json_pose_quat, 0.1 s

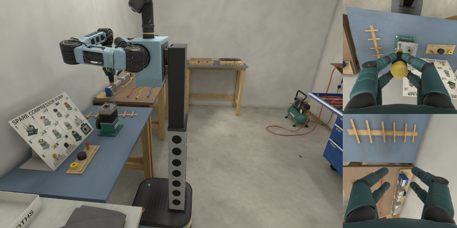R 404 -327 325, 36 -9 -93, 92 19 34, 46, tips 18 -31 131, 19 31 131, -19 31 131, -19 -31 131. L 315 -62 380, -1 0 -100, -10 100 0, 8, tips 19 11 131, 19 -13 131, -19 -12 130, -19 12 131. Base. Camera -204 1111 667, 11 -90 -42, -99 -12 0
{"right": {"position": [0.404, -0.327, 0.325], "rotation": [0.171, 0.630, 0.753, 0.081], "gripper": 0.046, "thumb": [0.018, -0.031, 0.131], "index": [0.019, 0.031, 0.131], "middle": [-0.019, 0.031, 0.131], "ring": [-0.019, -0.031, 0.131]}, "left": {"position": [0.315, -0.062, 0.380], "rotation": [0.003, 0.048, -0.999, -0.001], "gripper": 0.008, "thumb": [0.019, 0.011, 0.131], "index": [0.019, -0.013, 0.131], "middle": [-0.019, -0.012, 0.130], "ring": [-0.019, 0.012, 0.131]}, "base": [0.000, 0.000, 0.000]}

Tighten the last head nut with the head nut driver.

{"left": {"gripper": 0.015, "thumb": [0.019, 0.015, 0.131], "index": [0.019, -0.017, 0.131], "middle": [-0.019, -0.017, 0.130], "ring": [-0.019, 0.016, 0.131]}}
